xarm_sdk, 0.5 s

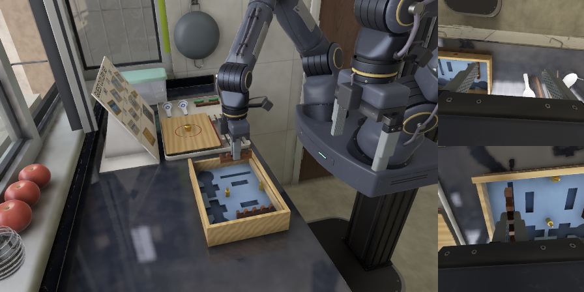R 445 41 91, 0 -1 -100, 0 100 -1, 9. L 311 348 276, 0 0 -100, 0 100 0, 110. Base. Camera 639 733 557, -18 -84 -52, -97 23 -4
right.set_servo_cartesian([445.0, 40.7, 90.7, -179.6, -0.3, -180.0])
right.set_gripper_position(70)
left.set_servo_cartesian([310.6, 348.2, 276.0, 180.0, -0.1, -180.0])
left.set_gripper_position(850)
base.move(0.0, 0.0, 0.0)

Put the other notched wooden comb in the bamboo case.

right.set_servo_cartesian([444.6, 42.8, 86.3, -179.8, -0.1, -179.9])
right.set_gripper_position(0)
left.set_servo_cartesian([310.6, 347.9, 276.0, 179.9, 0.0, -180.0])
base.move(0.1, 0.0, 0.0)
